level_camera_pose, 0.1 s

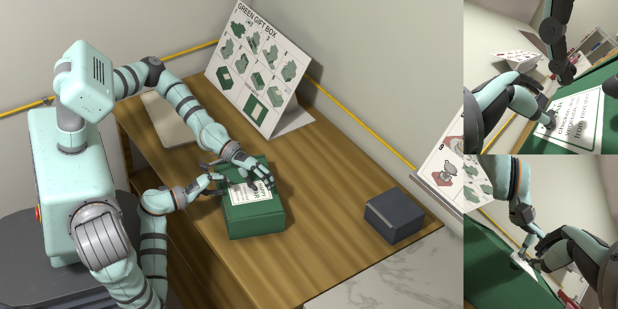R -42 1261 1202, 80 53 28, 50 -84 19, 19, tips 13 23 104, 18 55 105, 4 54 105. L 63 1269 1209, 50 77 -40, -60 64 48, 48, tips 14 -11 101, 17 -72 105, 4 -72 105. Base. Camera 1372, -1 69 73, 100 2 0
R490815550580553528550416519019t500500500i500500500m500500500 L516817552550577460440564548048t500500500i500500500m500500500 B500500500

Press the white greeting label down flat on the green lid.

R491814551572560535554420527019i499500501 L516818552550577459440564548064t501516500
